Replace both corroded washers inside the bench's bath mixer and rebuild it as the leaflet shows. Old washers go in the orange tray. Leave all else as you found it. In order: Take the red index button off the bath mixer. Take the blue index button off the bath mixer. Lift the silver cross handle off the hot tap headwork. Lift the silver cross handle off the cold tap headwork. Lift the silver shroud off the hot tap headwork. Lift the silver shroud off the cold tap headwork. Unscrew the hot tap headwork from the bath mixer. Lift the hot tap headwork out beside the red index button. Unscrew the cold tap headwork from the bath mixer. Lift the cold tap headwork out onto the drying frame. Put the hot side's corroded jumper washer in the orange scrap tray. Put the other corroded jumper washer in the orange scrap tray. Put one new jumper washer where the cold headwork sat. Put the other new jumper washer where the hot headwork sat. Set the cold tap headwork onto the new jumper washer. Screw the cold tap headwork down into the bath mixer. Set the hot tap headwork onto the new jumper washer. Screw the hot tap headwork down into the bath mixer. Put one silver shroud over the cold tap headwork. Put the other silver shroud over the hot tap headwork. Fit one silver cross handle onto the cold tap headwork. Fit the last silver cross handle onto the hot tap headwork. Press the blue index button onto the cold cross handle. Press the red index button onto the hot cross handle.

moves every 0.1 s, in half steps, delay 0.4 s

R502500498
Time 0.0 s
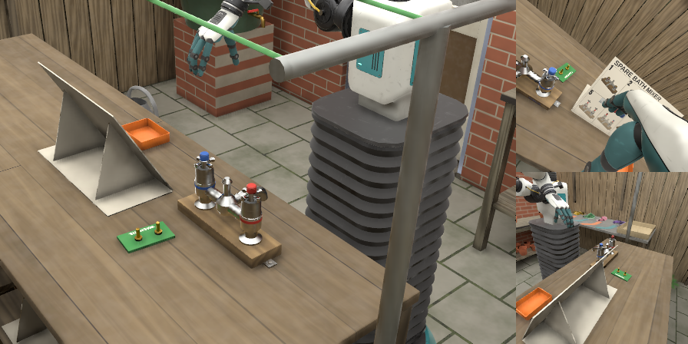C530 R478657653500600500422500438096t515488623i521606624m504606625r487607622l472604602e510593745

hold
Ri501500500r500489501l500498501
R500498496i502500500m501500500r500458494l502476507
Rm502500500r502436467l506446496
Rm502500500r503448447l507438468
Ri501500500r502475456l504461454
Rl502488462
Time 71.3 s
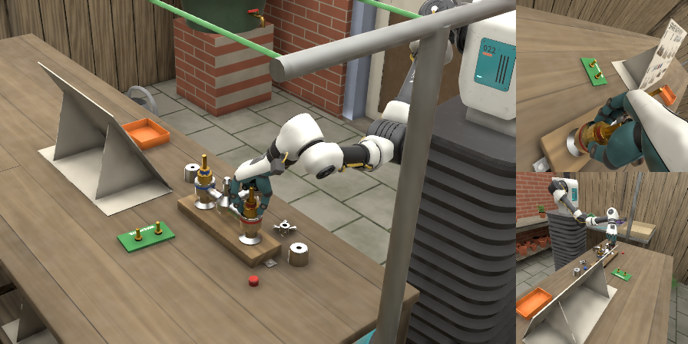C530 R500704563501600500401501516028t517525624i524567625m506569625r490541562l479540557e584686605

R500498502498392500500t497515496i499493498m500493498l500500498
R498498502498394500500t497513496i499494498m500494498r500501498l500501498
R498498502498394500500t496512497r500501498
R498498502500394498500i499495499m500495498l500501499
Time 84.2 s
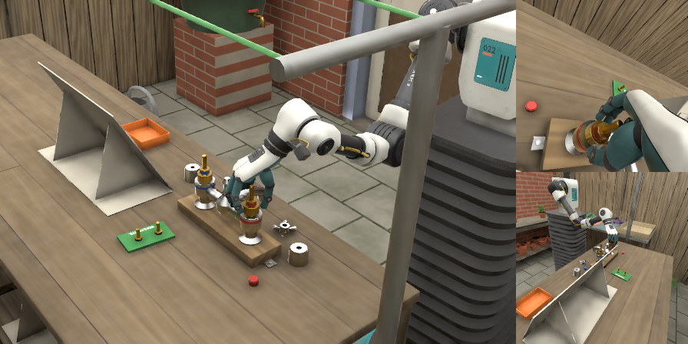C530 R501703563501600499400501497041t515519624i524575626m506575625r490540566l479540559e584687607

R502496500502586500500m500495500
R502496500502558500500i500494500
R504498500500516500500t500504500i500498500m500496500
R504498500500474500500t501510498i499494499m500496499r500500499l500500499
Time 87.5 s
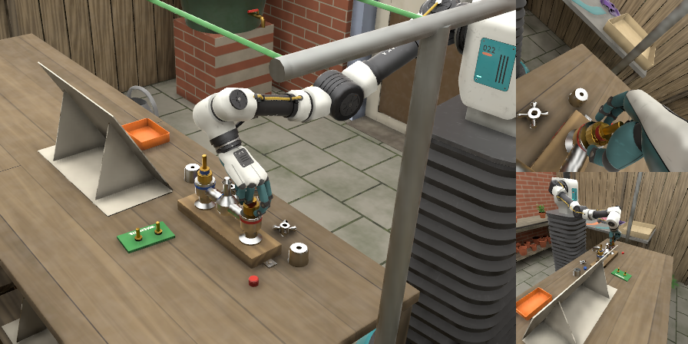C530 R501703563500600500571500430038t516520624i524574625m506573625r490540559l478540554e551658612

Rr500500502
Rr500500502
R502498500500516500500l500501501
R502498500500536500500
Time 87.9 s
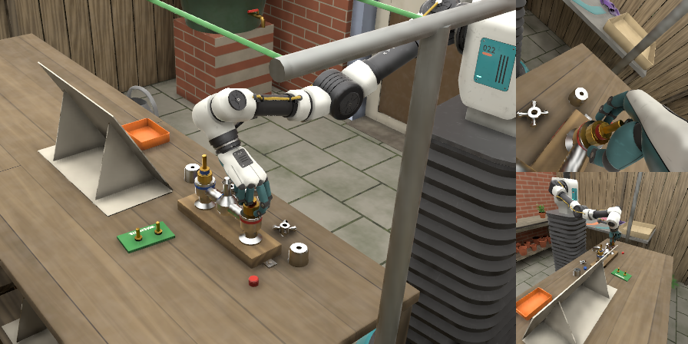C530 R500703563500600500571500430039t515520624i524574625m506574625r490540564l479538558e551657612

R504500502500560502500
R506498501500576502500
R506500501500586500500
R502498498500594500500
R502500498500602500500
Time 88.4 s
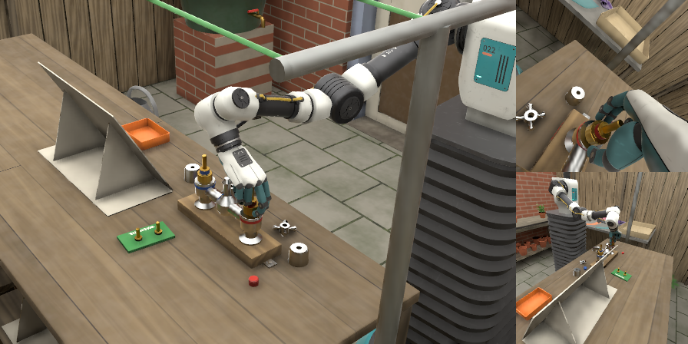C530 R500703563500600500552500415039t515520624i524574625m506574625r490540566l478539559e554667618

R504498498500606500500
R504500498500606500500
R502500498500606502500
R502500498500606502500
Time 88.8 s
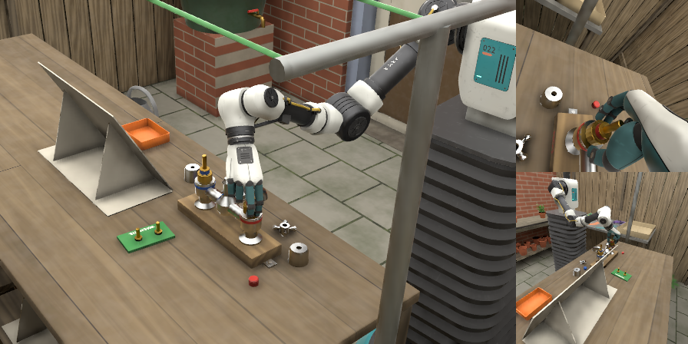C530 R500703563500600501498501400039t515520624i524574625m506574625r490540566l479539559e563682626

R504500498502606500500
R504500498502606500500
R502500498504606500500
R502500498504606500500
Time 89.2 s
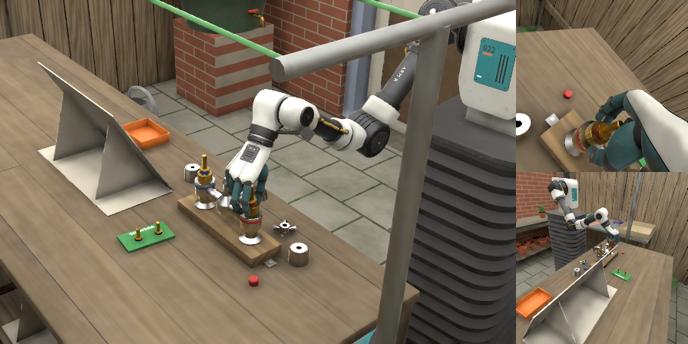C530 R500703564500600499429500429039t515520624i524574625m506574625r490540566l479539559e578690619

R502498496502604500500
R502498496502606500500
R502498498502606500500
R502498498502596500500t500504500i500495500m500496500
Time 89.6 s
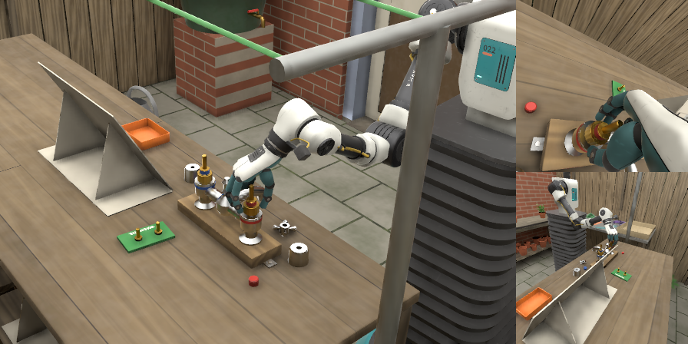C530 R500703564500600499400500498039t515520624i524574625m506574625r490540566l479539559e584686606

R502498500502572500500
R502496500502538500500i500495500m500496501
R502498500500496500500t500499500i500499500m500499500
R502498500500454498500t501512498i499494499m500495499r500501499l500500499
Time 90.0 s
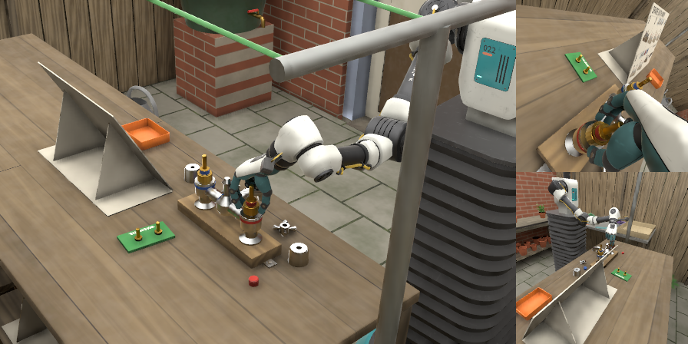C530 R500703563500600499426500567039t515520624i524574625m506574625r490540566l479539559e578673595

R504500500500420498500t503527492i498487496m500489495r500500497l501500497
R504498500500402500500t503533489i498484495m499486494
R504498502500396502500t502531489r500500497
R502498502500396502500t502532488i498482495m500484494r500500497l501500498
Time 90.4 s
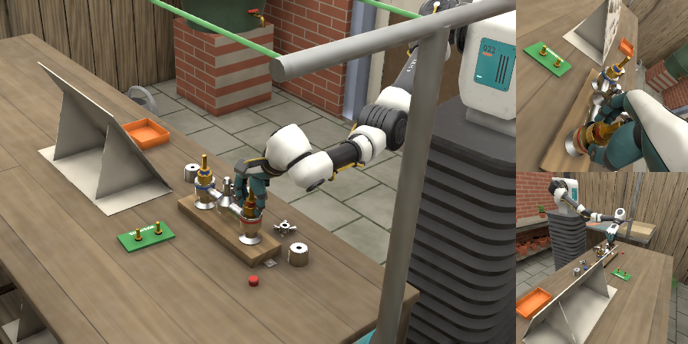C530 R500703563500600500437500578033t515522624i524570625m506570625r490540566l479539559e578672595

R502498502500394500500t502530489i498484495m500485495l500500498
R502498502500392500500t501526491i498485496m500487496r500500497l500500498
R500498502500394500500t500523493i497488497m500489497r500500497l500500498
R500498500500394500500t500519494i498490497m500491497l500501498
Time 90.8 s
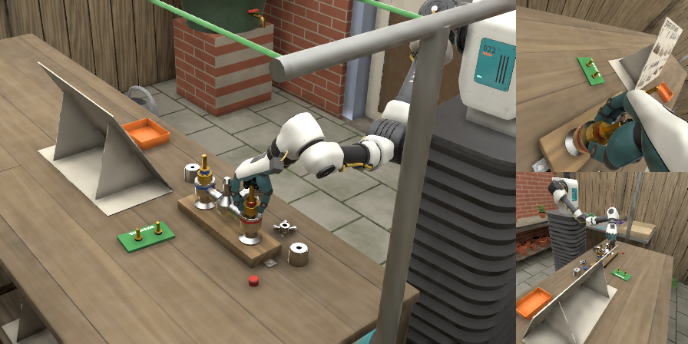C530 R501703563500600500402500520028t516526624i524568625m505569624r490540562l479539556e585685605

R500498500500394500500t499516496i498491498m501493498r500501498l500501498
R500498502498394498500t499514497i499492498m500494498
R500498502498394498500t499513497i499493498r500501499l500501499
R502498502500394498500r499501499l500501499
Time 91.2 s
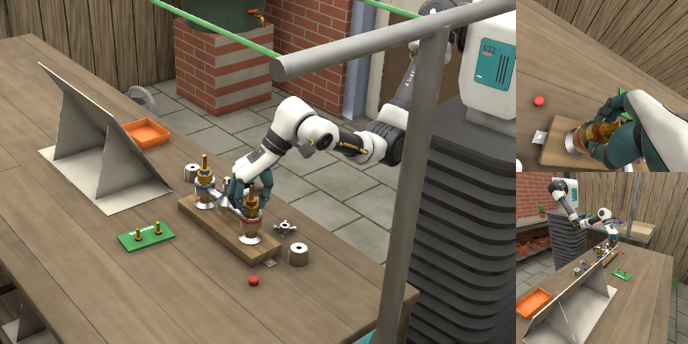C530 R501703563500600501415500447028t516525624i524568625m506569625r490540559l479539554e579690618

R500498500500394498500
R500498500500398498500t499516496i498491498m500492497r499501499l500501499
R500498500498406498500t499519495i498490498m500491497r500501499
R500498500498414498500t499516496i499492498m500493498
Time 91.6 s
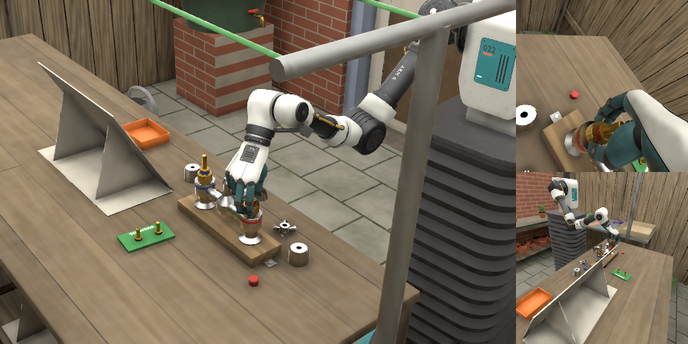C530 R501703563499600501475500403029t516524624i524568625m506569625r491541557l478541552e565684626

R500498500500428498500t499506499i500497499m500497499
R502498500502446498500t500499500i500501500m500501500r500499501l500499501
R502498500502484498500t500496500i500503500m500503500
R504498500500524498500t499495500i500504500m500504500
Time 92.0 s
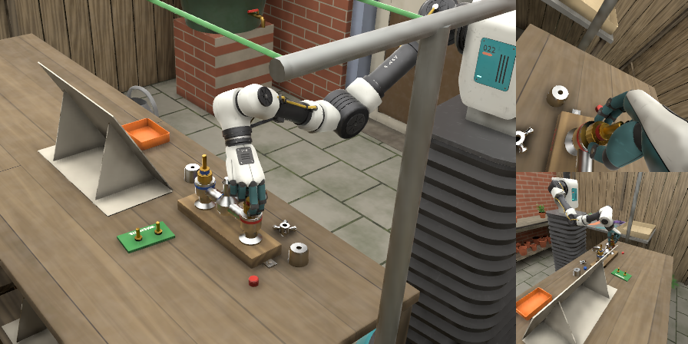C530 R500703563499600500544500410029t516525624i524568625m506569625r490542556l478542551e554668619

R504498502500556500500i500503500
R504498502500574500500
R504498500500586500500r500500503l501500502
R504498498500598500500t499500500i499501500l500500503
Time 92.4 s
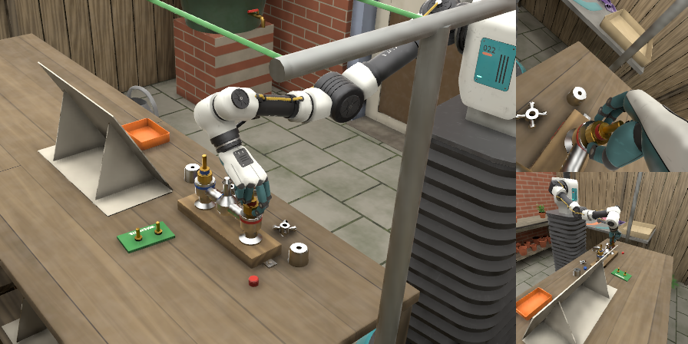C530 R500703563500600500565500424034t517522624i525571625m506571625r490541557l478541552e552662615

R504498498500606500500l501499503
R504498498500608500500t499500500m501501500r500499505l500499502
R504498498500610502500l501498503
R502500498500610502500r500500504l501499503
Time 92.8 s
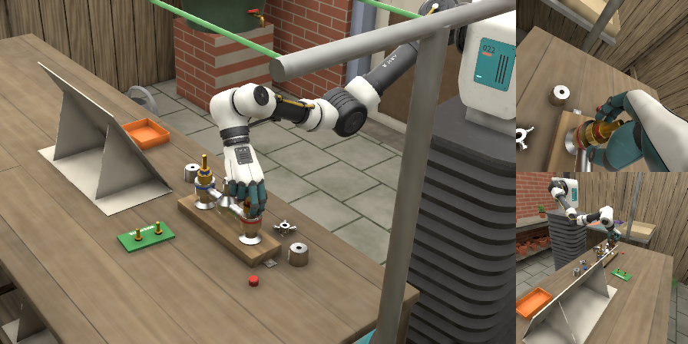C530 R500703564500600501516501401039t516519624i524573625m506574625r490541559l478541553e560679625

R502500498502610500500r500500502l501499503
R502500498502610500500r500500502
R502498498502608500500l500500502
R504498496502610500500
